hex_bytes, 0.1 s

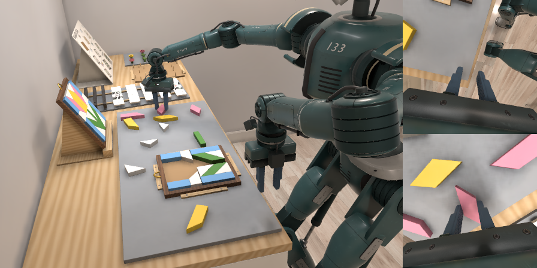R -198 610 1404, 0 100 0, -97 0 25, 30. L 136 551 750, -1 100 -1, 97 1 24, 30. Base. Camera 645, -3 47 88, 100 6 0

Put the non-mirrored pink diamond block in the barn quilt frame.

80380079B800800800FF1800800800800800800B9C800800800
